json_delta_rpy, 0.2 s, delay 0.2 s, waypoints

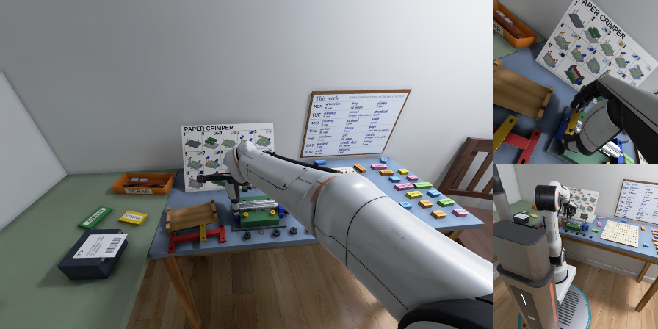R 545 135 79, 0 1 -100, 100 1 0, 66, tips 21 22 177, 34 108 178, 9 110 178, -15 61 79, -31 60 72. Base. Camera 29 147 577, 84 -9 -54, -11 -99 0

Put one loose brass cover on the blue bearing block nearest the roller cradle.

{"arm": {"position": {"x": -0.5, "y": 0.1, "z": 3.0}, "grip": 0.50, "thumb": {"thumb_x": 0.0, "thumb_y": -1.5, "thumb_z": 0.2}, "index": {"index_x": 0.0, "index_y": 1.8, "index_z": 0.2}, "middle": {"middle_x": 0.0, "middle_y": 1.8, "middle_z": 0.0}, "ring": {"ring_x": -0.3, "ring_y": 0.5, "ring_z": -0.4}, "little": {"little_x": 1.1, "little_y": -1.1, "little_z": 0.6}}, "base": {"forward": 0.2, "left": 0.5, "turn_left": 0.0}}
